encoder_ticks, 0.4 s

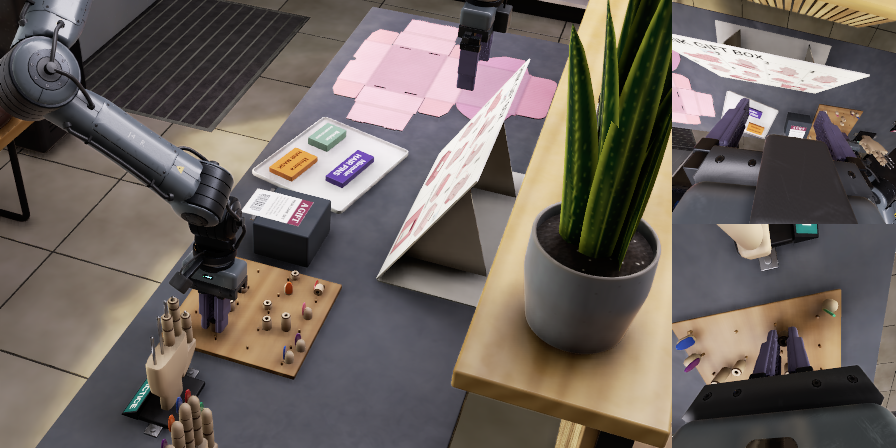R joints 6 63 -52 91 -46 -34 4, 272 -445 32, 0 -11 -99, -100 0 0, 15. L joints 44 -20 -25 66 10 -114 22, 575 -54 376, 0 0 -100, 0 -100 0, 94. Torso joints 629. Base. Camera 821 -1441 1163, -25 73 -63, 94 35 3
2118,2764,1458,3085,1524,1659,2096,15,2553,1821,1766,2802,2162,748,2298,94,629,0,0,2048

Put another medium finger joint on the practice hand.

2113,2868,1499,3203,1448,1686,2183,0,2553,1821,1766,2802,2162,748,2298,94,629,0,0,2048
